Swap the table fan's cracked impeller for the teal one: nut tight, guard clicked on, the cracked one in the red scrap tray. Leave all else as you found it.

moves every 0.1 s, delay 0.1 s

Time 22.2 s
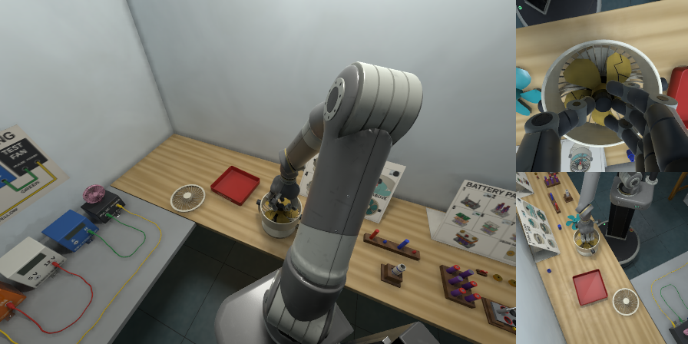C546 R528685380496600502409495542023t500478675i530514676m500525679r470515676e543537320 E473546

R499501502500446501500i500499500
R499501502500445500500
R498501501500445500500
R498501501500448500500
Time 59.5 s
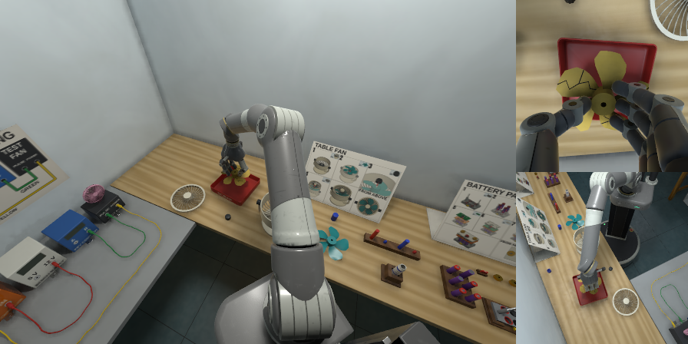C546 R470693437499600500416499554035t500472676i530523677m500531678r470524677e513577362 E473546

R502509500501500501500
hold
hold
R500500500501500500500
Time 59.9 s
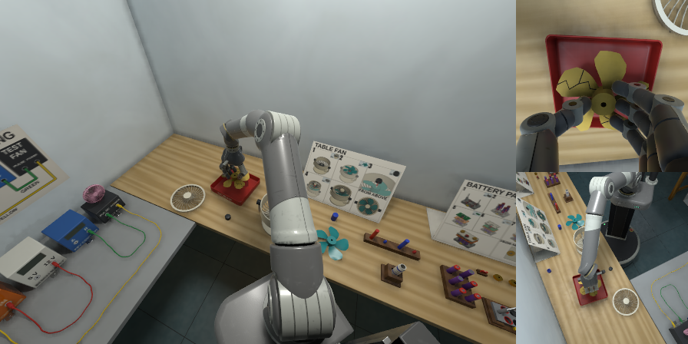C546 R471697438498600501416498554035t500472676i530523677m500531678r470524677e514578363 E473546

hold
R500499500
hold
hold
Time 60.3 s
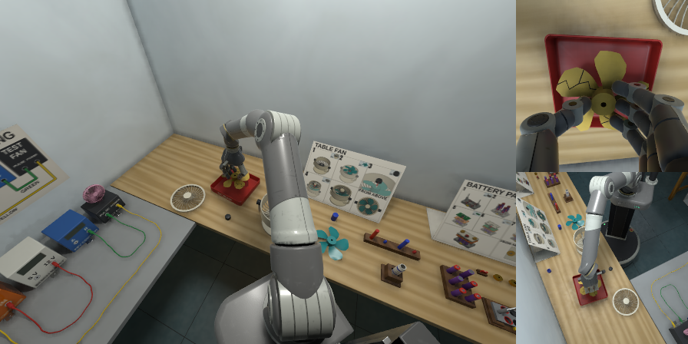C546 R471697438498600502416498554035t500472676i530523677m500531678r470524677e514578362 E473546

R501505501
R502512502
R502522502
R501528502
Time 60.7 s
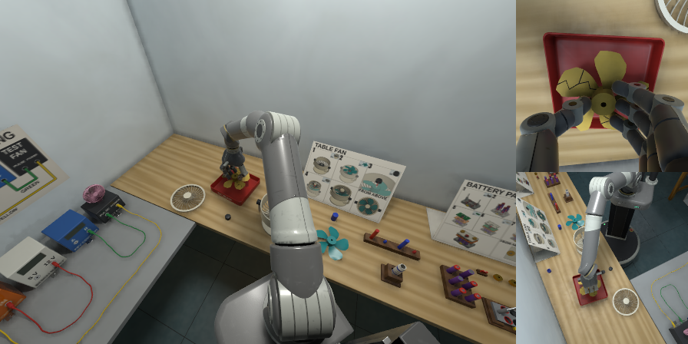C546 R471700439498600502416498554035t500472676i530523677m500531678r470524677e514581364 E473546

R500526501
R500520500
R501514499
R501510500t500503499m500494499
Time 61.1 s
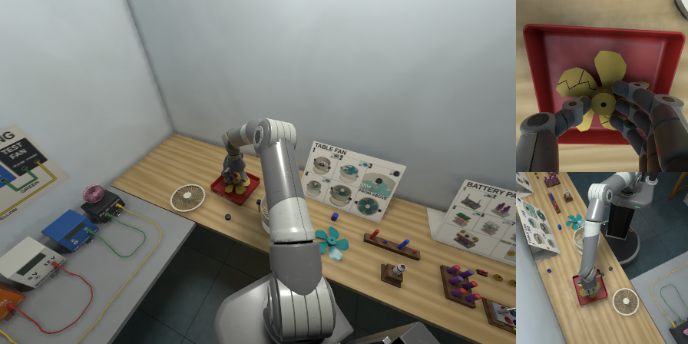C546 R471711439498600501416498554035t500472676i530523677m500531678r470524677e513587366 E473546

Rt500501500m500498500
R500502500t500499500i500501500m500501500r500501500
Rt500498500i500503500m500502500r500503500
Rt500496500i500504500m500503500r500504500
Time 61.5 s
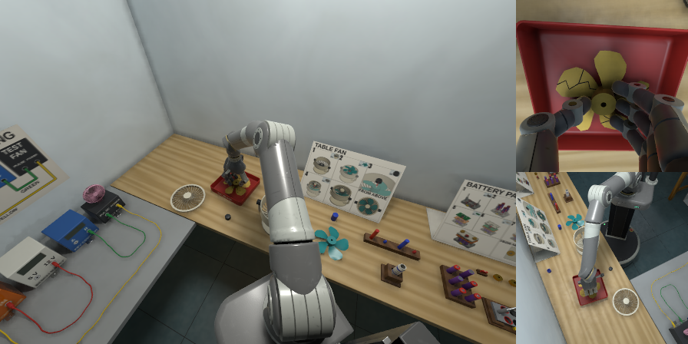C546 R471712439498600502416498554037t500471676i530523677m500532679r470525677e512588367 E473546

Rt500495500i500505500m500504500r500505500
Rt500489500i500511500m500507499r500510500
Rt500488501i500510501m500504500r500511501
Rt500489501m500501500r500510501
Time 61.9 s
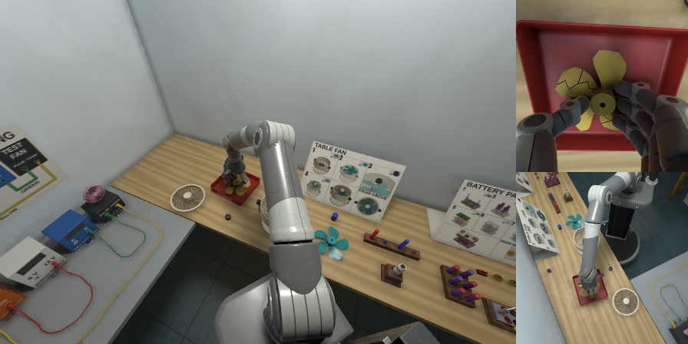C546 R471713439498600502416498554049t500465675i530532677m500537678r470532677e512588367 E473546

Rt500492500r500508501
hold
hold
Rt500503500i500499500m500498500r500499500
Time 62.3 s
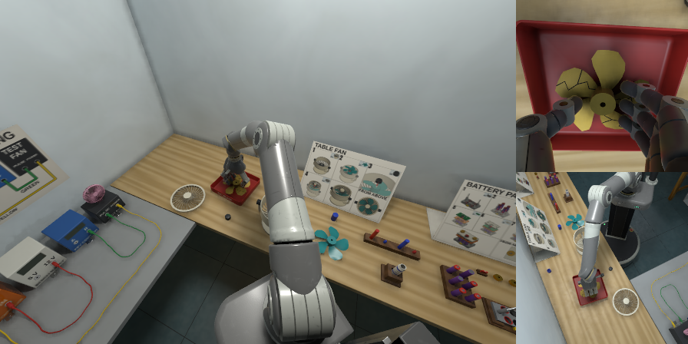C546 R471713439498600502416498554057t500457675i530536678m500537678r470540678e512588367 E473546

Rt500511499i500496499m500495499r500494499
Rt500516497i500493498m500492498r500491498
R500500499t500515497r500491499
R500494499t500508499i500498500m500498500r500495500
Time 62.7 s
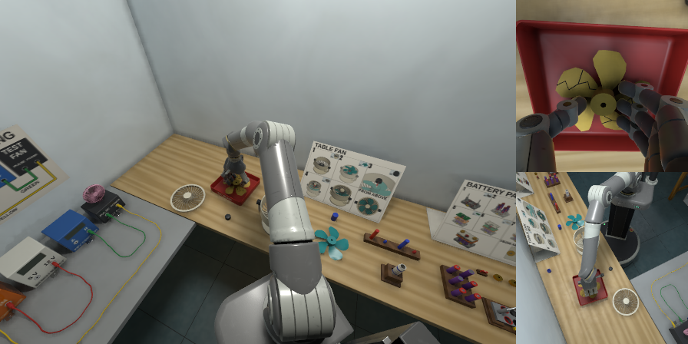C546 R471713439498600502416498554038t500469673i530530677m500531677r470533677e512588367 E473546

R500485500t500502500i500496500m500497500r500497500
R501473500t500499501i500497501r500499501
R503463499t500498501
R509453495t500498501m500497500
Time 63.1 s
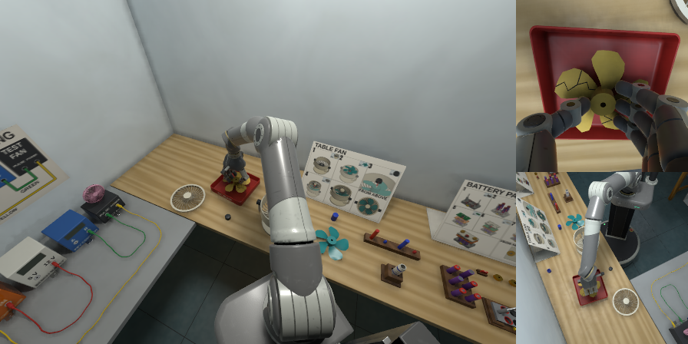C546 R472704439498600502416497554037t500470674i530528677m500530677r470530677e513583365 E473546

R516449490e517464482
R526454483m500499500
R536464477
R543475472
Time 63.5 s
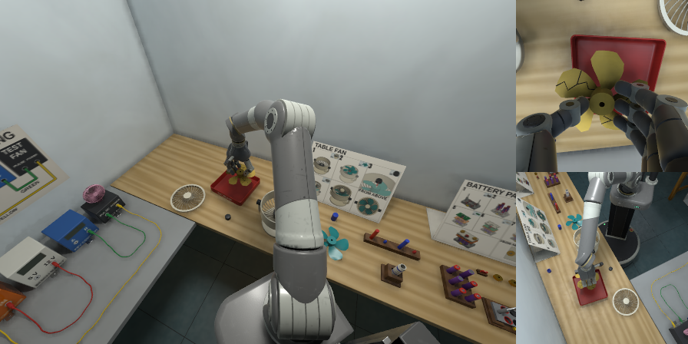C546 R483683432498600503416497554037t500468675i530527677m500529678r470530678e523563354 E473546

R547483469t500499500
R549488468
R549489468t500495501i500505501m500504501r500505501
R549490468t500493501i500510501m500508501r500507501
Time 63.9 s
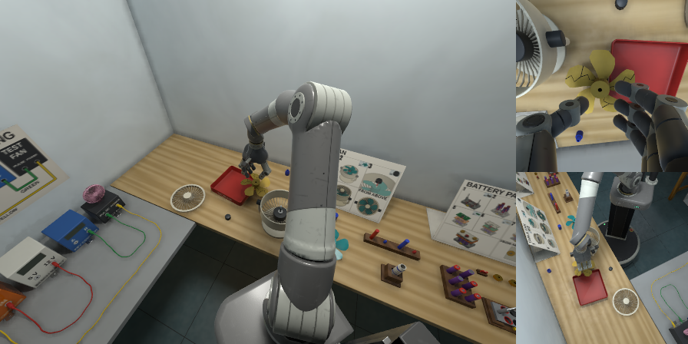C546 R501677420498600503416497554038t500468675i530527677m500529678r470530678e531553344 E473546

R548491468r500506500
R548493466i500506500
R547495464
R546497463e517485471
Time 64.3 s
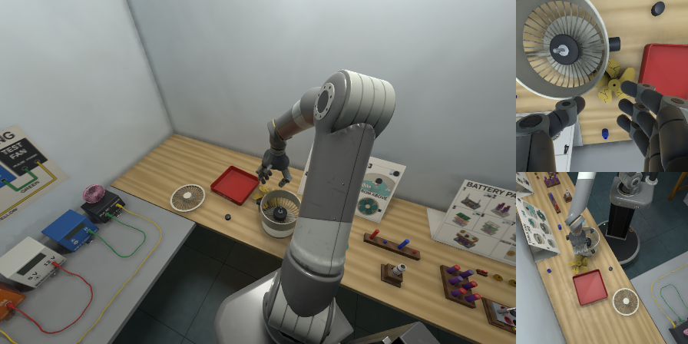C546 R525673403498600502416497554052t500461676i530537678m500536678r470537678e542541327 E473546

R545499463
R545500463
R545500463
R545500463
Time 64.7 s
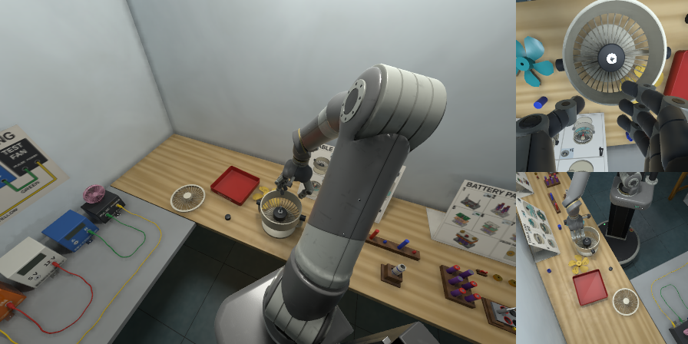C546 R542673389498600502416497554052t500461676i530537678m500537678r470537678e546537317 E473546

R545500462
R545500462
R545500463
R544504463
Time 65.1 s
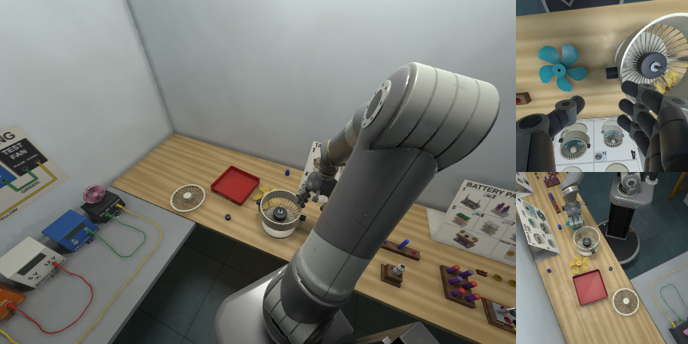C546 R565673370498600502416497554052t500461676i530537678m500537678r470537678e549532303 E473546

R543510464
R537524469
R530537475
R519544484
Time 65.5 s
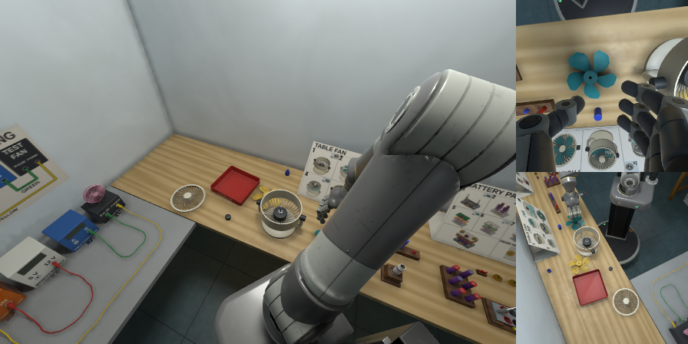C546 R582683356497600502416497554052t500461676i530537678m500537678r470537678e558535301 E473546

R510543492
R503533497
R500520500
R499509501
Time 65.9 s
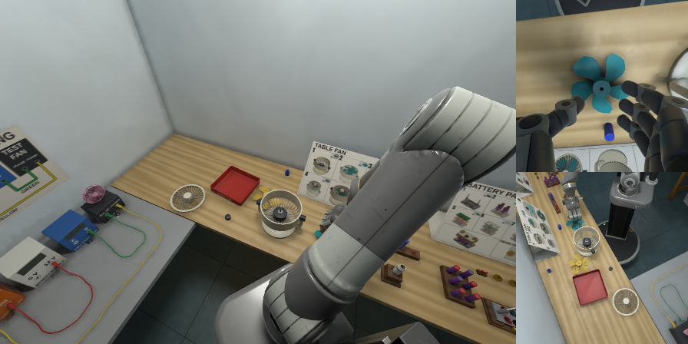C546 R584698354497600501416497554052t500461676i530537678m500537678r470537678e567542309 E473546

hold
hold
hold
R500504501
R500511501
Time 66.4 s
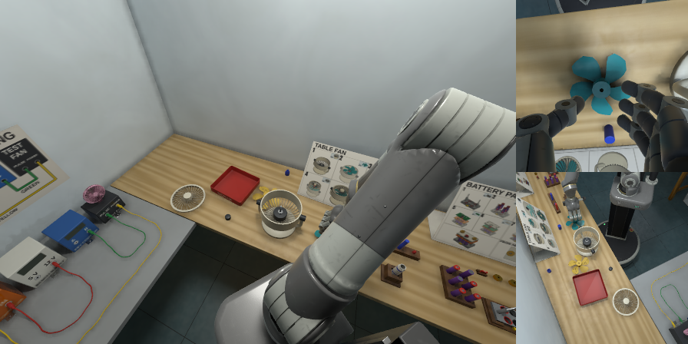C546 R584698354498600502416498554052t500461676i530537678m500537678r470537678e568542310 E473546

R500519501
R500524501
R500525501
R500521500
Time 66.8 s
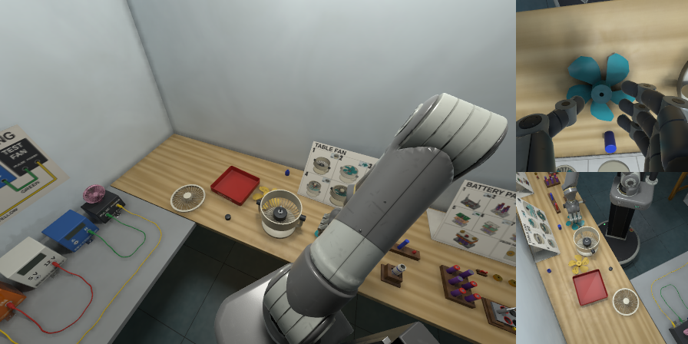C546 R584707355498600501416497554052t500461676i530537678m500537678r470537678e572549317 E473546

R500515500
R500510500
R500505500
R500501500
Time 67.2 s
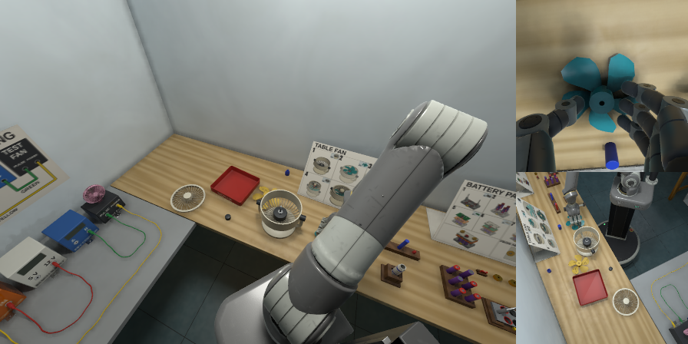C546 R584714355498600501416497554052t500461676i530537678m500537678r470537678e574552321 E473546

hold
Rt500504500i500495500m500495500r500496500
Rt500511500i500489500m500494500r500489500
Rt500510500i500494500m500494500
Rt500505500i500495500m500494500r500495500
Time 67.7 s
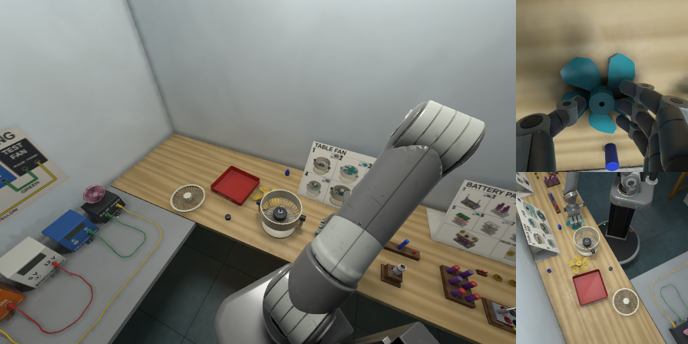C546 R584714355498600502416498554042t500467676i530530678m500532678r470531678e574552321 E473546

Ri500499500m500498500
Rt500505498i500496499m500496499r500498499
Rt500511496i500494498m500494498r500495498
Rt500513496i500493498m500493498r500494498
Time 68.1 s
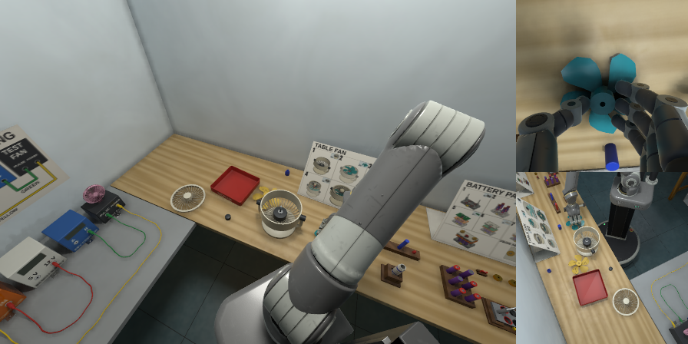C546 R584714355498600502416498554035t500472675i530526677m500530678r470526677e574552321 E473546

Rm500492498
Ri500496500m500489498r500497500
Rm500487497r500498500
Rt500508498
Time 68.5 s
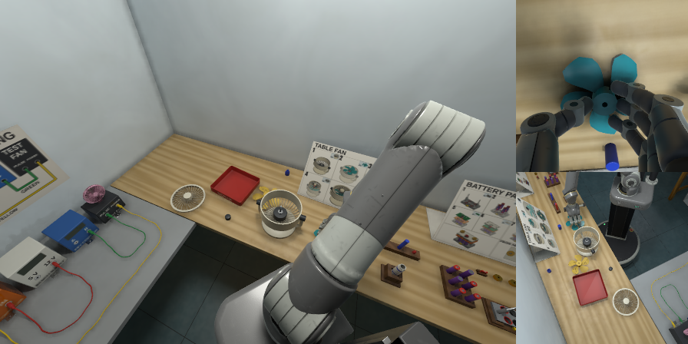C546 R584714355498600502416497554034t500475674i530520677m500532679r470521676e574552321 E473546

Rt500506499m500489498
R500497500t500504499i500501500m500491498r500501501
R500492500t500503500i500502501r500502501
R500487500t500501500i500503501m500493498r500503501
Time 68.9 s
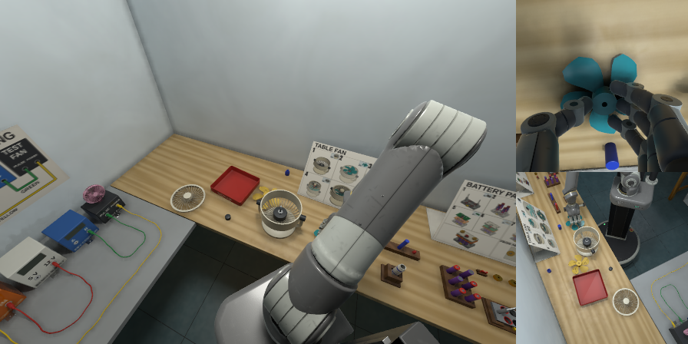C546 R584712355498600502416498554035t500474675i530521677m500532679r470522677e573551320 E473546

R500483500t500501500i500503501
R500477500t500501500m500494499r500502501
R500473499t500501500i500502500r500502501
R499478499i500502500m500495499
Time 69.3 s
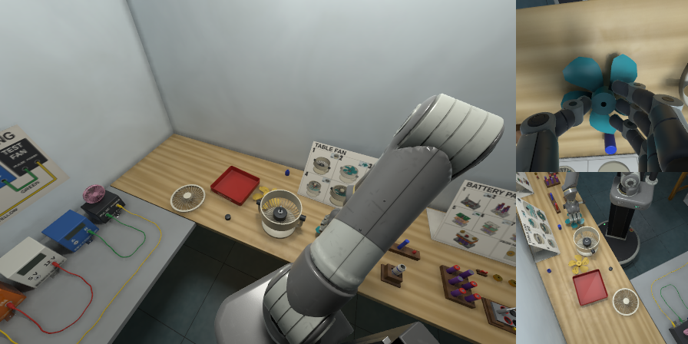C546 R584704355498600502416498554036t500472676i530523678m500531678r470524678e571547315 E473546

R499486500t500501500e497494488
R500494501m500496499r500501500
hold
R500500500
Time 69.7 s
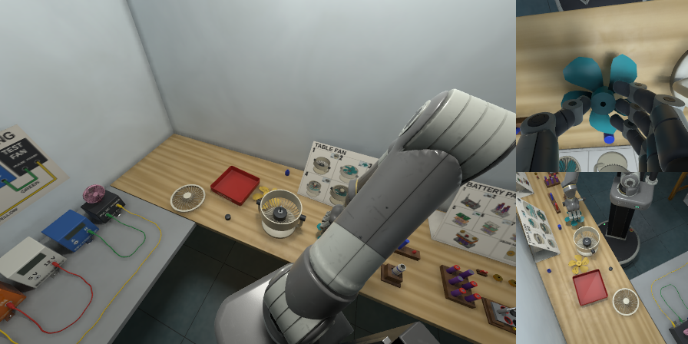C546 R584699355498600502416498554036t500471676i530525678m500530678r470525678e568542310 E473546

Rt500501499
R500499500
R500494500
R500486500t500504499i500499500m500495499r500499500
R499472500t500507498i500498500m500494499r500498499
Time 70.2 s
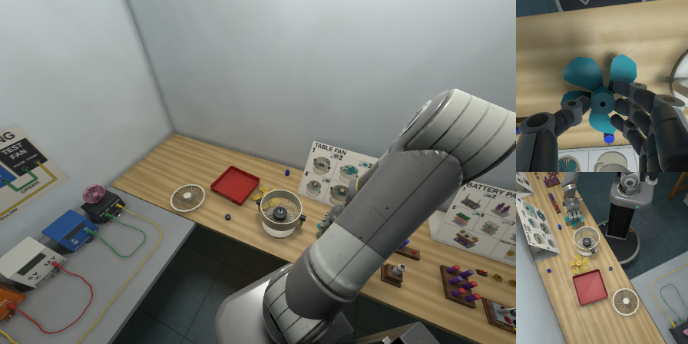C546 R584697354498600502416498554036t500470676i530525678m500530678r470525678e567541307 E473546

R498460501t500509498i500497500m500493499r500497499
R492453503i500498499
R485451507t500506499
R472460513t500503499i500501500m500493498r500501500
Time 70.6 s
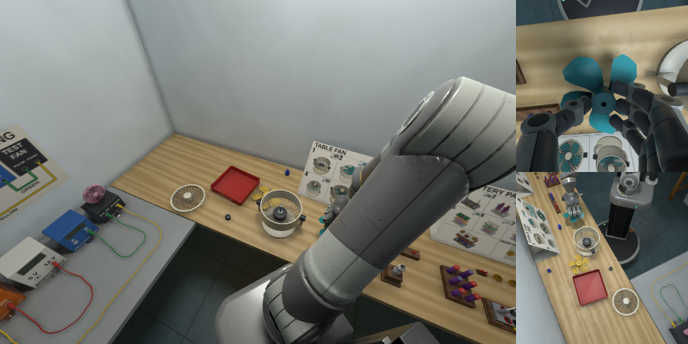C546 R582679356499600502416498554034t500473676i530522677m500531679r470523677e553532297 E473546

R460473519t500501499m500494498
R452487523t500501500i500502501
R449496524t500501500m500495499
R449500523t500502499m500495499
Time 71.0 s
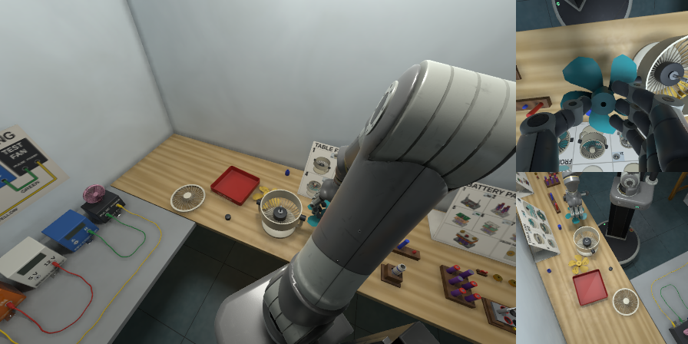C546 R564669364499600502416498554035t500471676i530523678m500530678r470524677e543529297 E473546

R449500523t500503499
R448500524
R449501523m500495499
R455504520t500504499
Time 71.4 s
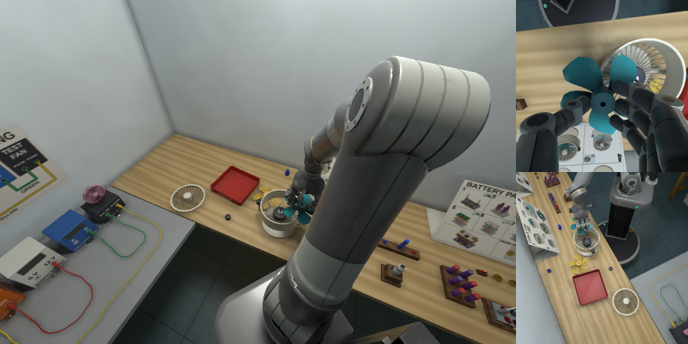C546 R541669374499600501416498554035t500471676i530524678m500530679r470524677e540530304 E473546

R463507517m500494499
R477511510e505507517
R491512505
R499507501
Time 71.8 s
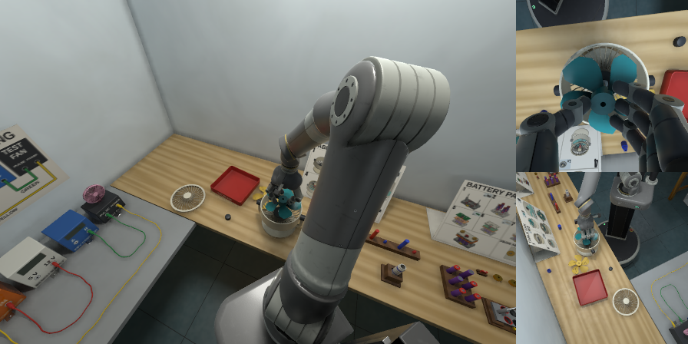C546 R528673380499600501416498554035t500471676i530524678m500530679r470524677e541533312 E473546

hold
Rt500503499m500495499
hold
R501501500
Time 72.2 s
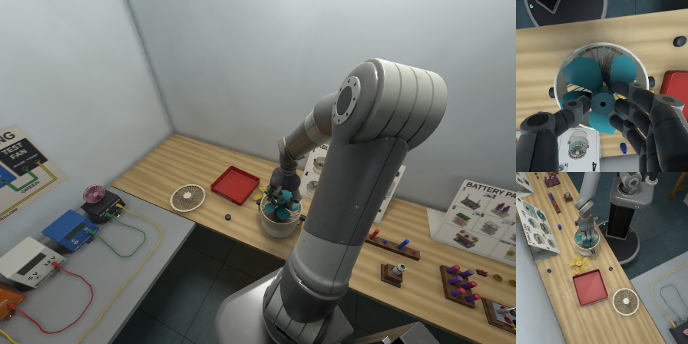C546 R527674380498600502416498554035t500471676i530524678m500530679r470524677e541533312 E473546

R501504500
R501508500
R501510501
R500511501
